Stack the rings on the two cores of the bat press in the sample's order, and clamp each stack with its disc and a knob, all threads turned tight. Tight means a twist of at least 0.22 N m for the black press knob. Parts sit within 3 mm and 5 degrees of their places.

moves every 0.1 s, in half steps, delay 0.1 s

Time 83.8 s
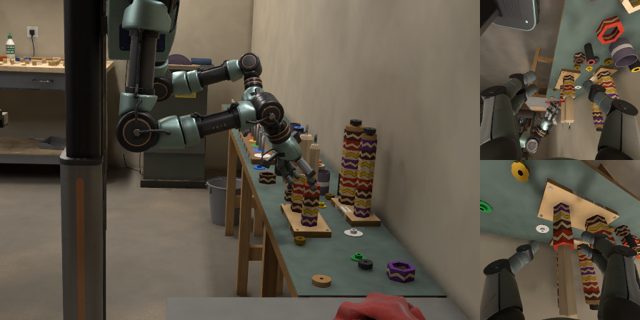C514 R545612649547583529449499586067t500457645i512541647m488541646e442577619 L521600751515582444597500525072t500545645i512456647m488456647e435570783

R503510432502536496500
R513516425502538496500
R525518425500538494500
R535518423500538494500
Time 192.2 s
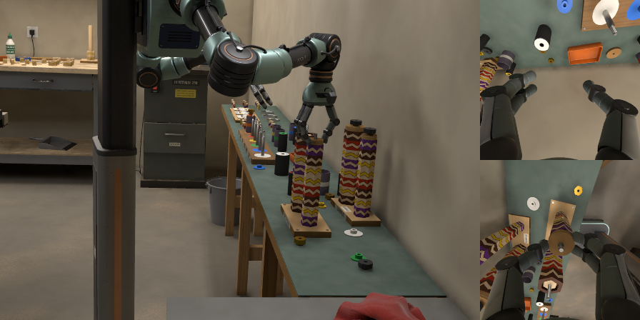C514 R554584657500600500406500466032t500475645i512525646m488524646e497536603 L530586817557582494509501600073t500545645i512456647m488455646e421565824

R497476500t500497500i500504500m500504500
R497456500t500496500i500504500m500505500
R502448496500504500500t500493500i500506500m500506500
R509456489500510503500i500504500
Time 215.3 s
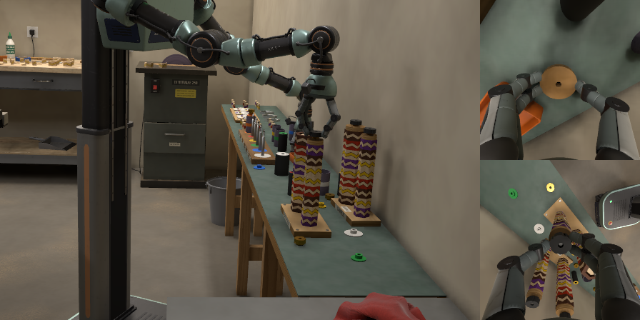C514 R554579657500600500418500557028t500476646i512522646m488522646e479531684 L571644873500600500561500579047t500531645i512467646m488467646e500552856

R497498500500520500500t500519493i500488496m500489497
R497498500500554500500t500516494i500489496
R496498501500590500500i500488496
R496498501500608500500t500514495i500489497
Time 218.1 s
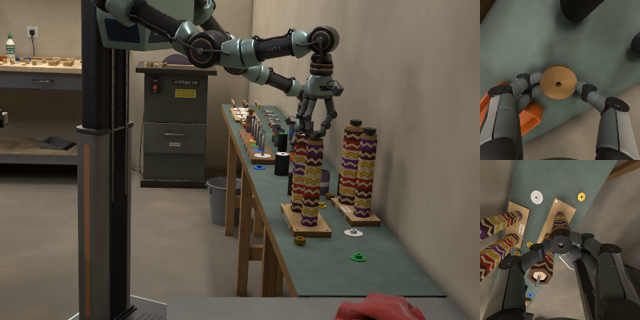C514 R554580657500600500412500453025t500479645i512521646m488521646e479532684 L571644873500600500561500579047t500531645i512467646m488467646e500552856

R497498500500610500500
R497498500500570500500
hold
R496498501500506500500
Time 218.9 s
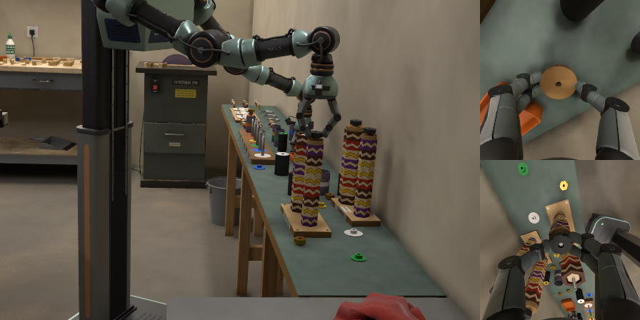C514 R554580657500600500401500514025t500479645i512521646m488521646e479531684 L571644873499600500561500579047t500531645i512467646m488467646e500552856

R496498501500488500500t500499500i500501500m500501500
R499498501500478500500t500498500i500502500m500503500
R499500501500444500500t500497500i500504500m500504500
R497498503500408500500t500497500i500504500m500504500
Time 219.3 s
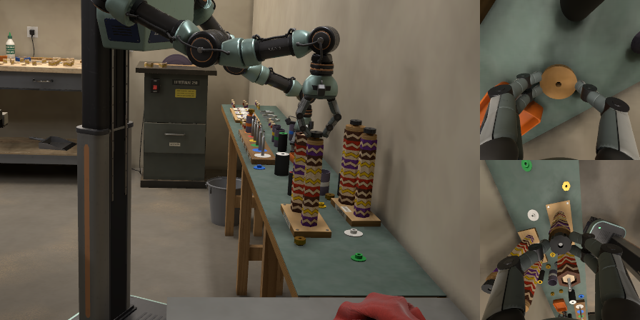C514 R554580657499600500400499500029t500476646i512522647m488522646e479531684 L571644873500600500561500579047t500531645i512467646m488467646e500552856

R497498503500388500500m500503500
R497498503500384500500t500498500i500502500
R496498501500384500500t500498500
R496498501500384500500i500501500
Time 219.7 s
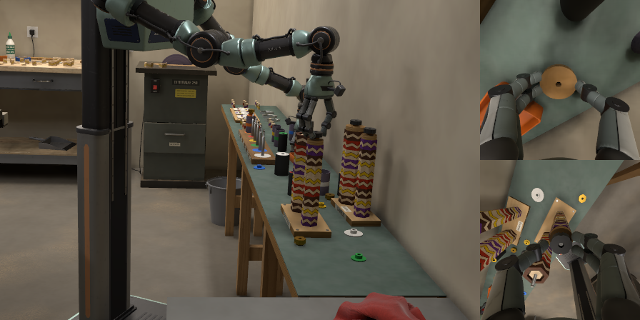C514 R554580657499600500428499430035t500473646i512526647m488526646e479531684 L571644873500600500561500579047t500531645i512467646m488467646e500552856

R496498501500384500500m500501501
R496498501500386500500
R496498501500384500500
R497498500501386501500
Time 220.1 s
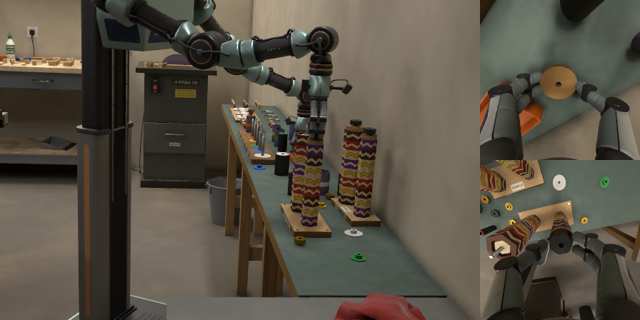C514 R553580657500600499493499400037t500472646i512526647m488527647e479533685 L571644873500600500561500579047t500531645i512467646m488467646e500552856

R497498500501382501500
R496496498501384499500
R496498498501386499500
R496498498500384500500
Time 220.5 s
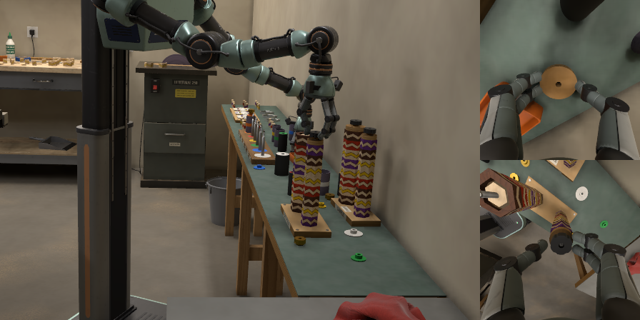C514 R553580657500600500568500426037t500472646i512527647m488527647e479533684 L571644873500600500561500579047t500531645i512467646m488467646e500552856

R497498500500384500500
R497498500500384500500
R497498500500384500500
R499498499500384500500
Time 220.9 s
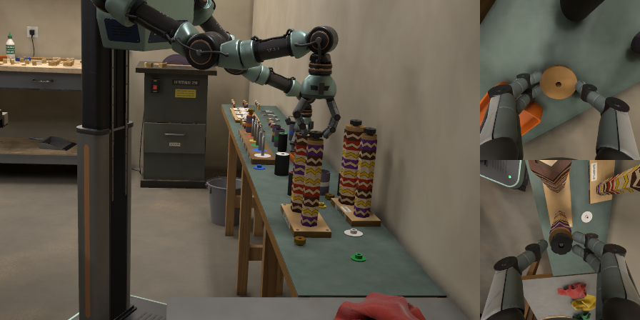C514 R553580657500600500600500500037t500472646i512527647m488527647e479533684 L571644873500600500561500579047t500531645i512467646m488467646e500552856

R499498499500386500500
R499498499500384500500
R499498501500384500500
R499498501500384500500
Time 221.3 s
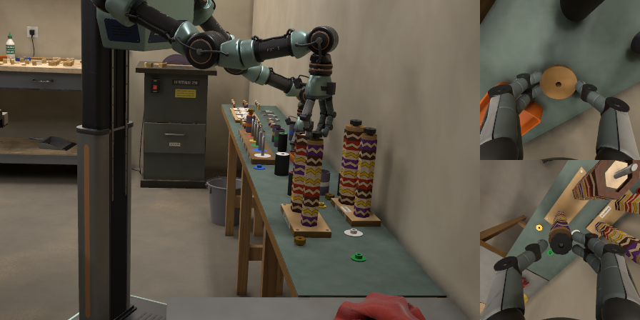C514 R553580657500600500560500580037t500472646i512527647m488527647e479532684 L571644873500600500561500579047t500531645i512467646m488467646e500552856

R499498501500384500500
R500498500500386500500
R500498500500386500500
R499498501500386500500
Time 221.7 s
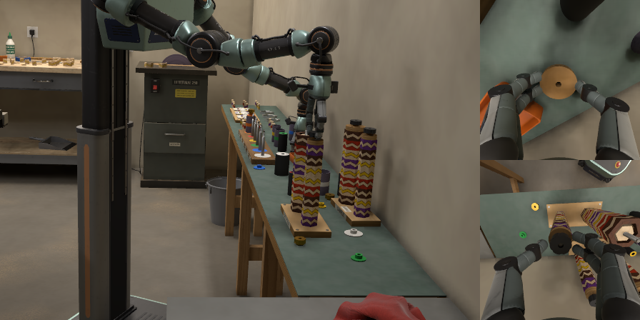C514 R554580657500600500482500598037t500472646i512527647m488527647e479532684 L571644873500600500561500579047t500531645i512467646m488467646e500552856

R497498503500384500500
R497498503500394500500
R499500501500430500500
R499500501500470500500
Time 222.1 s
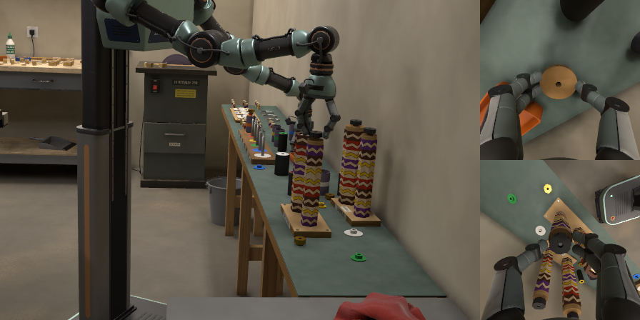C514 R554579657500600500423500564037t500472646i512527647m488527647e479532684 L571644873500600500561500579047t500531645i512467646m488467646e500552856

R497498500
hold
R497498500t500505500i500496500m500495500
R499498501500502500500t500506500i500495500m500494500
R499498501500504500500i500495500
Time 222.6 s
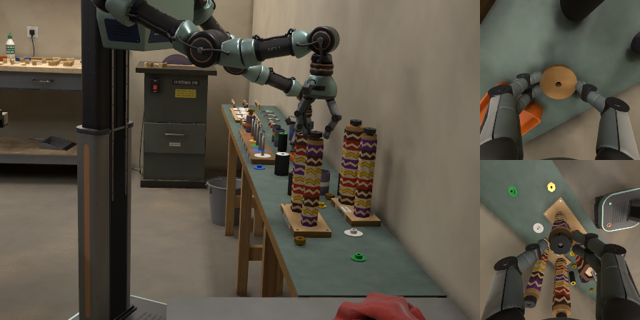C514 R554580657500600500415500553037t500472646i512527647m488527647e479531684 L571644873500600500561500579047t500531645i512467646m488467646e500552856

R497498500499504499500t500503499m500497499
R496498501499506499500t500508497i500494498m500494498
R496498501500506500500t500512496i500491497m500491497
R497498500500506500500i500492498
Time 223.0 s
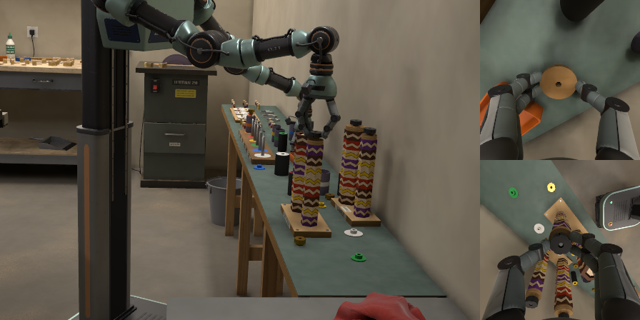C514 R554580657500600499417501556027t500477645i512522647m488522647e479532684 L571644873500600500561500579047t500531645i512467646m488467646e500552856

R497498500500510500500t500512496i500493498
R496498501500520500500m500492498
R496498501500554500500t500510497
R496498501500590500500m500493498
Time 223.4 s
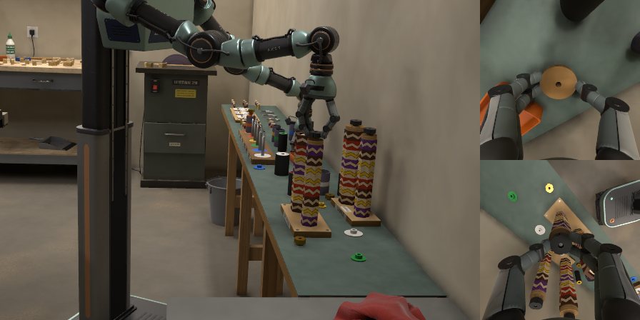C514 R554580657500600499422500562025t500478645i512521646m488521646e479532684 L571644873500600500561500579047t500531645i512467646m488467646e500552856

R496498501500608500500t500509497i500494498
R496498501500614500500m500494498
R496498501500618500500
R496498501500616500500
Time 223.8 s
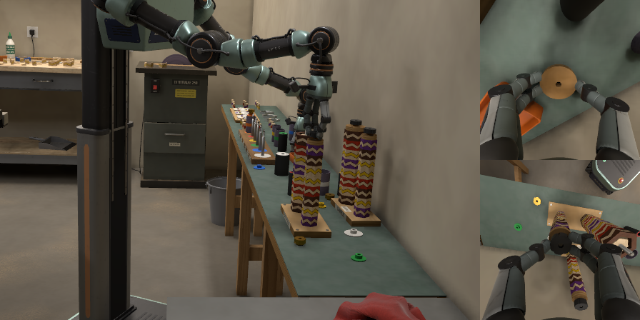C514 R554580657500600500481500598025t500478645i512521646m488521646e479532684 L571644873500600500561500579047t500531645i512467646m488467646e500552856

R496498501500616500500
R496498501499614499500
R496498501499616499500 Lt500487496i500511498m500510499
R497498503500616500500
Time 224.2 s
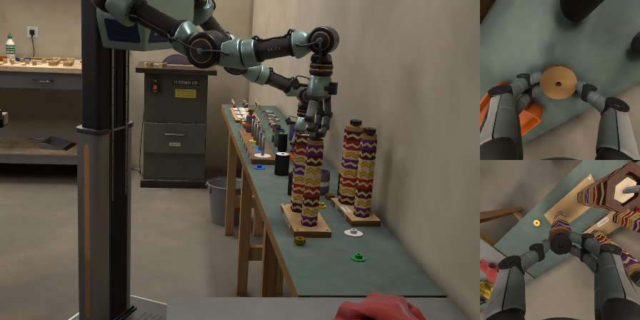C514 R553580657500600500559501580025t500478645i512521646m488521646e479532684 L571644873500600500561500579047t500531645i512467646m488467646e500552856

R497498503501616499500
R497498503501618499500
R497498503500616500500 Lt500486496i500512498m500512498
R497498503500616500500
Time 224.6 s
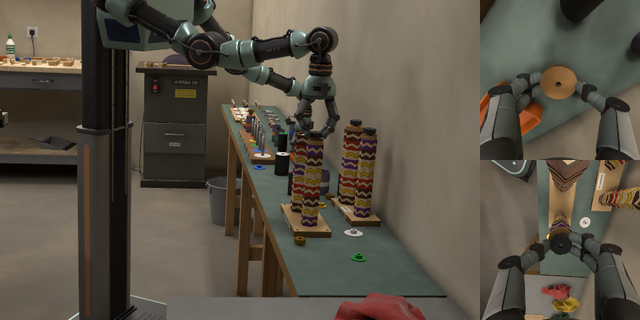C514 R553580657500600500599500512025t500478645i512521646m488521646e479533684 L571644873500600500561500579047t500531645i512467646m488467646e500552856

R499498501499612499500
R499498501500614500500
R499498501500614500500
R499498501500618500500
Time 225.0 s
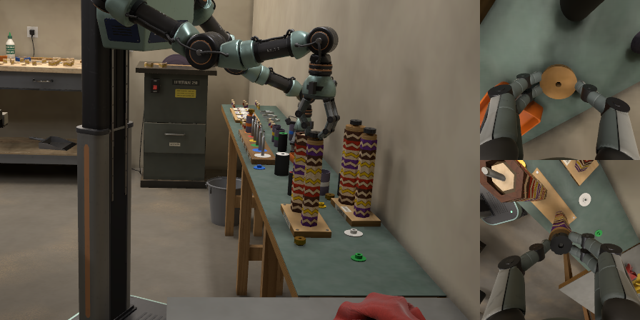C514 R553580657500600500583500444025t500478645i512521646m488521646e479533684 L571644873500600500561500579047t500531645i512467646m488467646e500552856

R499498501499616499500
R499498501500614500500
R499498501500616500500
R500498500500614500500
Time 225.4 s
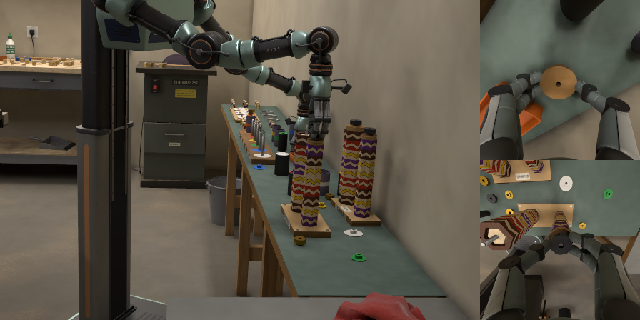C514 R553580657500600500504500400025t500479645i512521646m488521646e479532684 L571644873500600500561500579047t500531645i512467646m488467646e500552856

R497498500499614499500
R497498500499616499500
R497498500500616500500
R499498499500614500500
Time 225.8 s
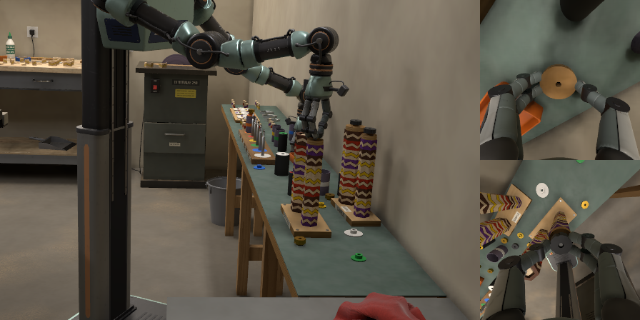C514 R554580657500600499429500429025t500478645i512521646m488521646e479532684 L571644873500600500561500579047t500531645i512467646m488467646e500552856

R497498500500616500500t500507498i500495499m500495499
R497498500500608500500
R497498500500570500500
hold
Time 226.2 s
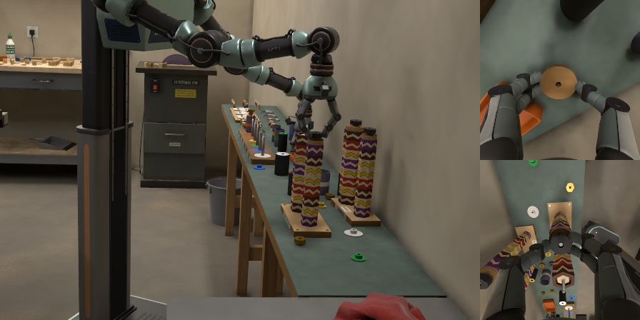C514 R554580657500600500400500501025t500478645i512521646m488521646e479532684 L571644873500600500561500579047t500531645i512467646m488467646e500552856

R496498501500506500500
hold
hold
R497498500500496500500t500505498i500497499m500497499
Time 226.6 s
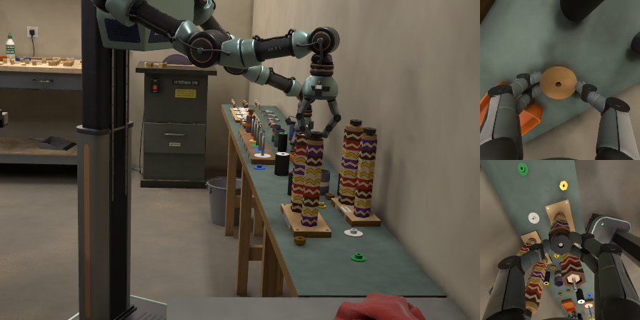C514 R554580657500600500401500514025t500478645i512521646m488521646e479532684 L571644873500600500561500579047t500531645i512467646m488467646e500552856

R497498500500492500500t500502500i500499500m500499500
R497498500499488499500t500499500i500501500m500501500
R496498501499478499500t500498500i500502500m500502500
R496498501500442500500t500497500i500503500m500504500
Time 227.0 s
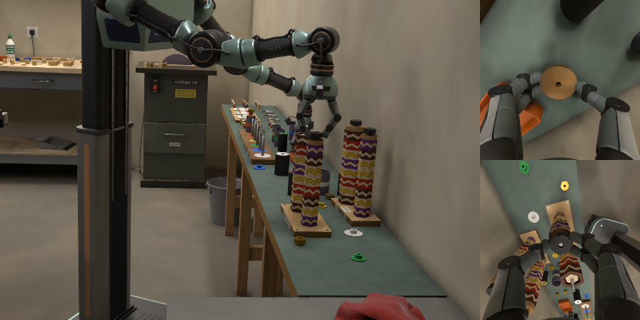C514 R554580657500600500400500509027t500477646i512522647m488521647e479532684 L571644873500600500561500579047t500531645i512467646m488467646e500552856

R499498501501406501500t500496500i500504500m500504500
R499498501500390500500
R497498503500388500500m500502500
R494498503500384500500
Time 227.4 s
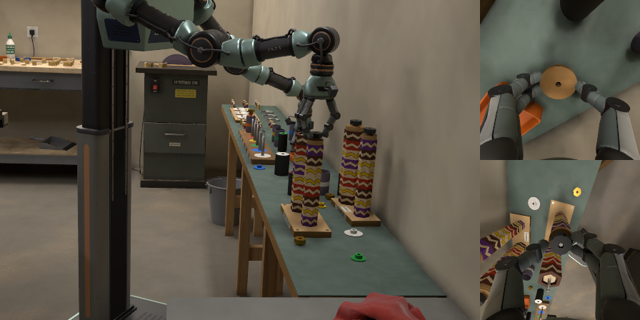C514 R554580657500600500411500455035t500473646i512525647m488525647e479532684 L571644873500600500561500579047t500531645i512467646m488467646e500552856

R496498501500384500500i500501500m500501500
R496498501500382500500
R497498500500386500500
R497498500500384500500
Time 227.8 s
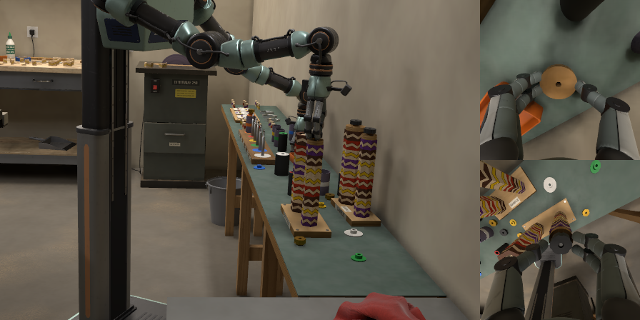C514 R553580657500600500463500407037t500472646i512526647m488526647e479533684 L571644873500600500561500579047t500531645i512467646m488467646e500552856

R496498501500384500500
R496498501500386500500
R496498498500386500500
R496498498500384500500
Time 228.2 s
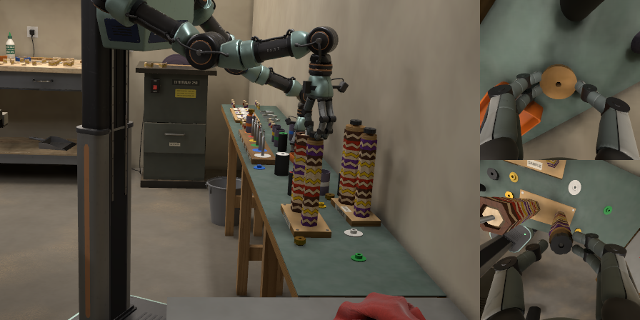C514 R553580657500600500552499414037t500472646i512527647m488527647e479533684 L571644873500600500561500579047t500531645i512467646m488467646e500552856

R496498498500386500500
R497498500500386500500
R497500500499386501500
R497498500499384501500
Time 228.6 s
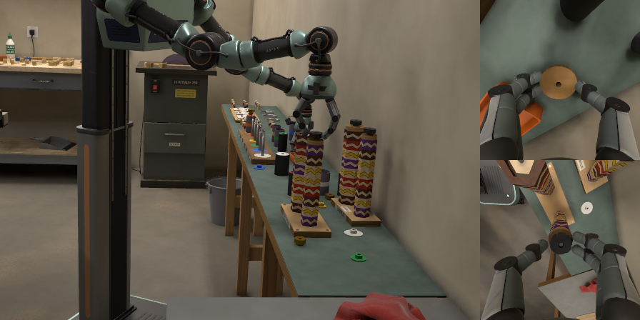C514 R553580657500600500598500480037t500472646i512527647m488527647e479533684 L571644873500600500561500579047t500531645i512467646m488467646e500552856

R497498500500384500500
R499498499500384500500
R499500499500384500500
R499498499500386500500
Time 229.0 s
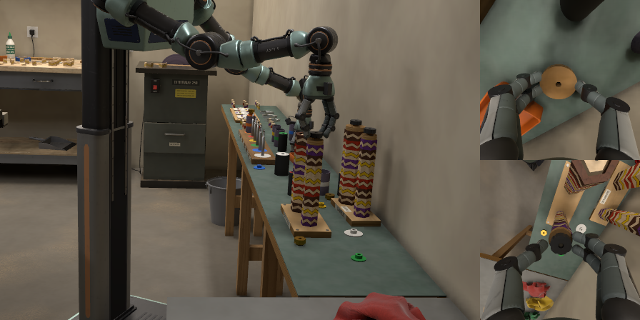C514 R553580657500600500581500559037t500472646i512527647m488527647e479533684 L571644873500600500561500579047t500531645i512467646m488467646e500552856

R499496499500384500500
R499496501500384500500
R499498501500386500500
R499498501499386501500
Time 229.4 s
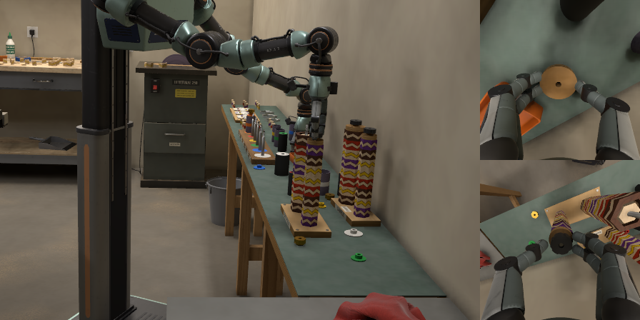C514 R553580656500600500512500599037t500472646i512527647m488527647e479532684 L571644873500600500561500579047t500531645i512467646m488467646e500552856

R499498501499384501500
R500498503500384500500
R499500501500392500500
R497498500500428500500
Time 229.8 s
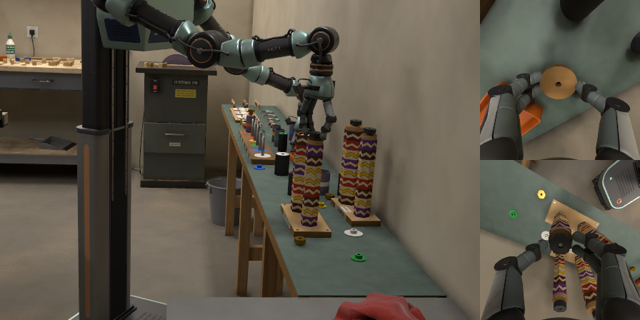C514 R554580657500600500437500577037t500472646i512527647m488527647e479532684 L571644873500600500561500579047t500531645i512467646m488467646e500552856

R497498500500470500500
hold
hold
R497498500500502500500t500505500i500496500m500496500
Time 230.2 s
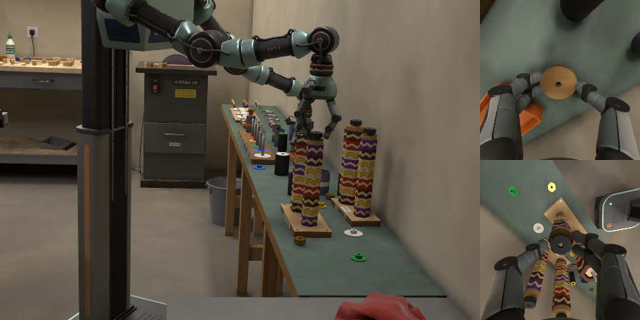C514 R554580657500600500415500553037t500472646i512527647m488527647e479532684 L571644873500600500561500579047t500531645i512467646m488467646e500552856

R497498500500504500500i500495500m500495500
R497498500500504500500t500505500i500495500m500495500
R499498501500506500500t500501500i500499500m500499500
R499498501500506500500t500506498i500496499m500496499
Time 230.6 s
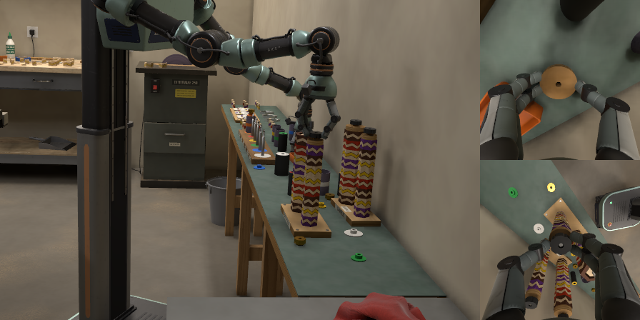C514 R554580657500600500416500555029t500477646i512523647m488523647e479532684 L571644873500600500561500579047t500531645i512467646m488467646e500552856

R497498503500506500500t500511497i500493498m500492498
R496500501500508500500
R496498501500518500500t500510497i500492498m500492498
R496498501500554500500i500493498
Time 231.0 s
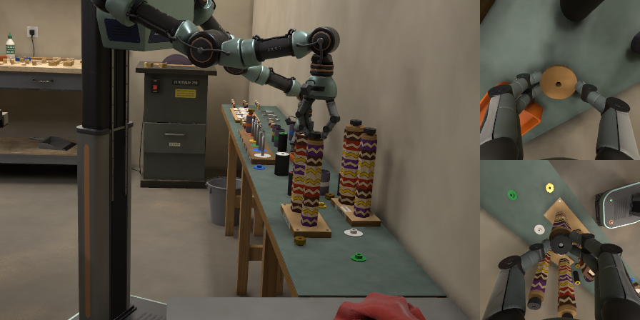C514 R554580657500600500419500559025t500479645i512521646m488521646e479531684 L571644873500600500561500579047t500531645i512467646m488467646e500552856

R496498501500592500500t500509497i500494498m500493498
R496498501499612499500t500508497m500494498
R496498501499616499500i500495499
R496498501500616500500t500507498m500495499
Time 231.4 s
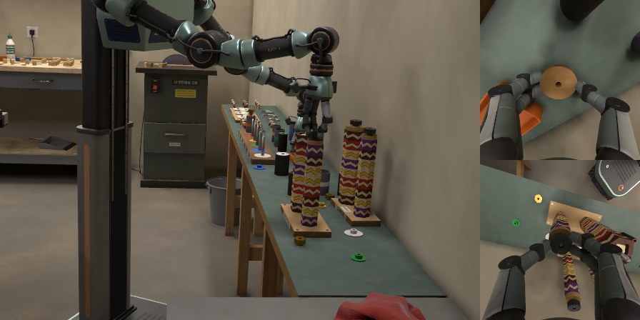C514 R554580657500600499462500592025t500479645i512521646m488521646e479532684 L571644873500600500561500579047t500531645i512467646m488467646e500552856

R496498501501616499500t500508498
R496498501501616499500
R496498501500616500500t500509497m500494498
R497498503500614500500
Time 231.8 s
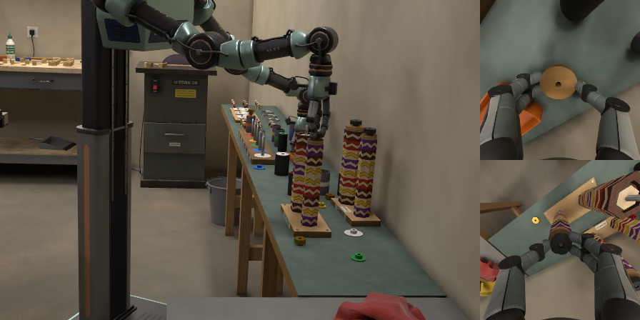C514 R553580657500600500551500586025t500478645i512521646m488521647e479533684 L571644873500600500561500579047t500531645i512467646m488467646e500552856

R497498503500614500500t500507498
R497498503500616500500
R497498503500614500500
R497500503500616500500
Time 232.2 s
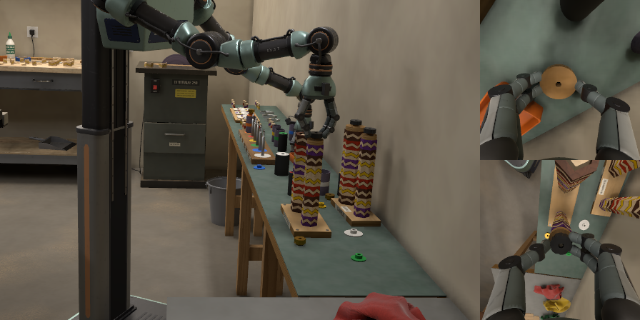C514 R553580657500600500595500532025t500478645i512521646m488521646e479533684 L571644873500600500561500579047t500531645i512467646m488467646e500552856

R497500503500616500500
R498498504500618500500
R500498503499616499500
R499498501499616499500
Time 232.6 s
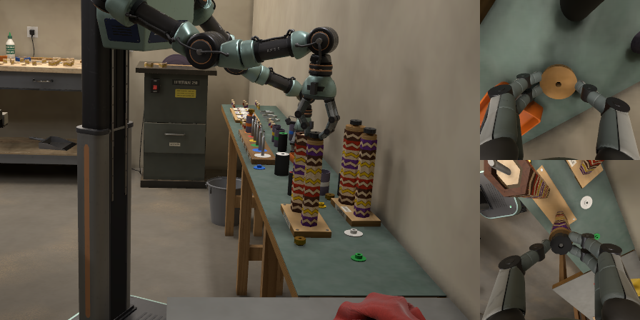C514 R553580657500600500582500443025t500478645i512521646m488521646e479533684 L571644873500600500561500579047t500531645i512467646m488467646e500552856

R499498501500614500500i500496499m500495499
R499500501500616500500
R499500501500616500500
R499500501499614499500
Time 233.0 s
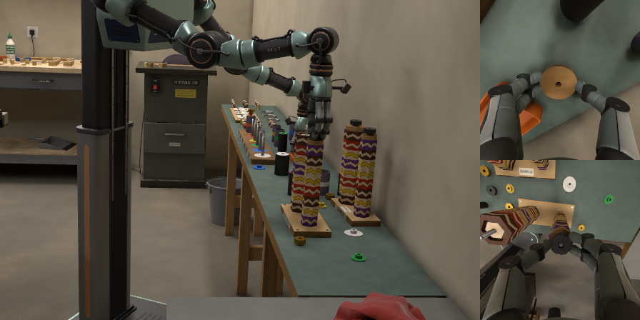C514 R553580657500600500514500401025t500479645i512521646m488522647e479532684 L571644873500600500561500579047t500531645i512467646m488467646e500552856

R500498500500616500500t500506498
R499500499500618500500
R499500499501616499500
R497500500499616499500
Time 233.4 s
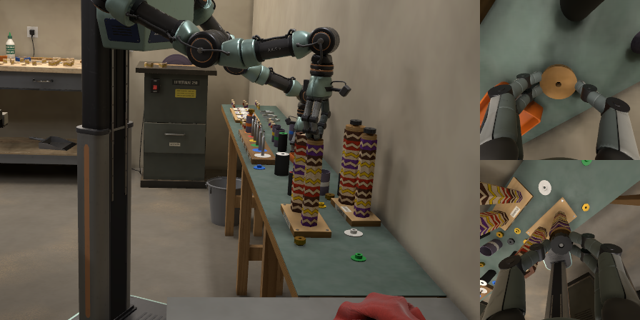C514 R554580657500600500437500423026t500479645i512521647m488522647e479532684 L571644873500600500561500579047t500531645i512467646m488467646e500552856

R497500500500614500500
R497500500500616500500
R496498498500608500500
R497498500500568500500
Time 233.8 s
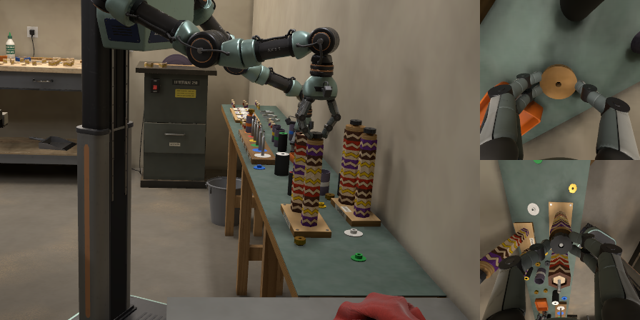C514 R554580657500600500400500492025t500479645i512521646m488521647e479532684 L571644873500600500561500579047t500531645i512467646m488467646e500552856

R497498500500530500500
hold
hold
R497498500500496500500t500505499i500497499m500496499
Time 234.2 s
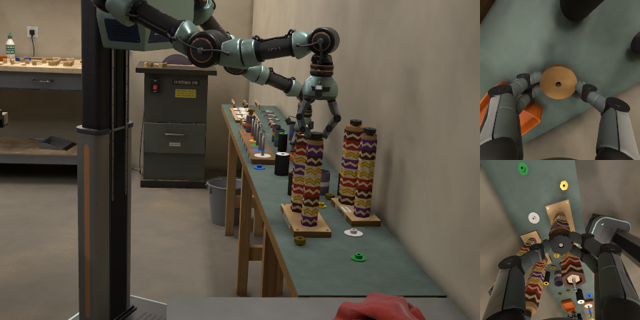C514 R554580657500600500401500514025t500478645i512521646m488521647e479532684 L571644873500600500561500579047t500531645i512467646m488467646e500552856

R497498500500494500500t500502500i500499500m500499500
R497498500500488500500t500499500i500501500m500501500
R497500500500478500500t500498500i500502500m500502500
R496500501500446500500t500497500i500503500m500504500
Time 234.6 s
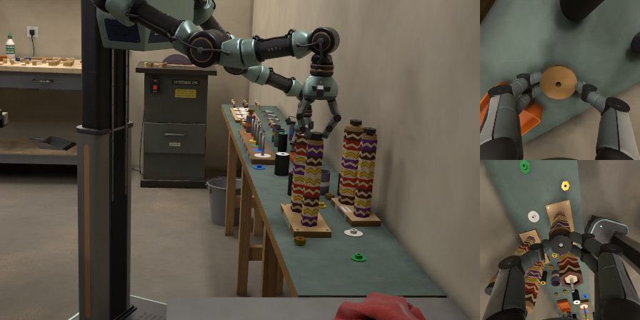C514 R554580657500600500400500509027t500478646i512522647m488522647e479531684 L571644873500600500561500579047t500531645i512467646m488467646e500552856

R496498501500412500500t500496500i500504500m500505500
R497498503500392500500t500496500
R497498503500390500500
R497498503500390500500
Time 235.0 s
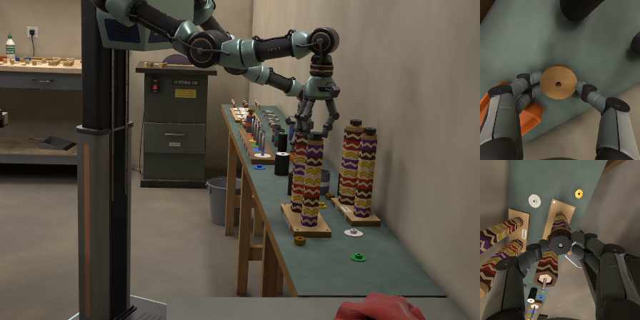C514 R554580657500600500415500448036t500473646i512526647m488527647e479532684 L571644873500600500561500579047t500531645i512467646m488467646e500552856

R496498501500388500500i500501500
R497498500500388500500
R497498500500388500500
R497498500500388500500
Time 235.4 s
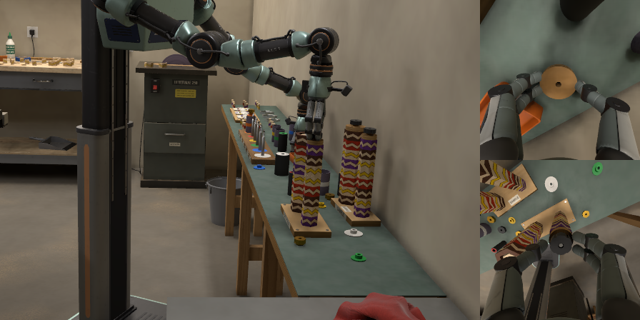C514 R554580657500600499477499403038t500472646i512527647m488527647e479532684 L571644873500600500561500579047t500531645i512467646m488467646e500552856

R496498501500388500500
R496498501500388500500
R496498501500390500500
R496498498500390500500
